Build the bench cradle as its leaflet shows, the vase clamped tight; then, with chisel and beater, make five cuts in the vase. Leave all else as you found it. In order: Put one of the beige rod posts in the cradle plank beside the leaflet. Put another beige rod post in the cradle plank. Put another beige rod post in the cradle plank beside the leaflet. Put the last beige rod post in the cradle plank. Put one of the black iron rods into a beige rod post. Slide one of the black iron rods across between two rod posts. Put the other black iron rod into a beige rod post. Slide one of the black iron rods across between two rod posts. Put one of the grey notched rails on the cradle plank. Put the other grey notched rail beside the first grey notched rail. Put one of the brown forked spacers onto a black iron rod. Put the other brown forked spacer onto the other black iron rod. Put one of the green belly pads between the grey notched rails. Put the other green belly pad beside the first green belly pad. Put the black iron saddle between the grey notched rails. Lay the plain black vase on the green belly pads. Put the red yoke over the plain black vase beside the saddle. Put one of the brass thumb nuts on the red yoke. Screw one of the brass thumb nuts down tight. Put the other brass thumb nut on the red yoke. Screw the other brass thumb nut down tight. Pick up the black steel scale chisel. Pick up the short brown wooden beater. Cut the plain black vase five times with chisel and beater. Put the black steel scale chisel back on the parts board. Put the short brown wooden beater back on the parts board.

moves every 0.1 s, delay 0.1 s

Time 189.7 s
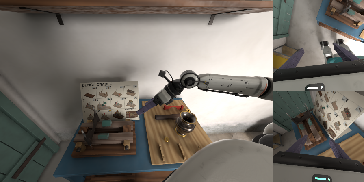C535 R510593340434574513552532579096e620537296 L420565246500600500584500554128e377518188 E467535

R531499500482520513500e515491462
R531499498481519513500e514496461
R531498496480518513500e510498464
R531499493479518513500e507501465
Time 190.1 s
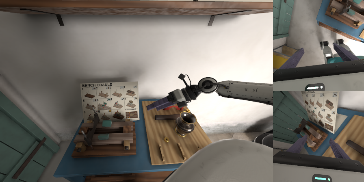C535 R524593341425564517563561547096e627533279 L420565246500600500584500554128e377518188 E467535

R530498492479517514500
R530498490479516514500
R530498490479515514500
R530498491478514514500
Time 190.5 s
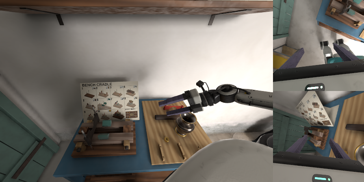C535 R538591337417553519555583507096e630533263 L420565246500600500584500554128e377518188 E467535

R531499492477513514500
R531499493476512514500e500502483
R531498494476511514500e500501488
R531498495476510514500e499500496
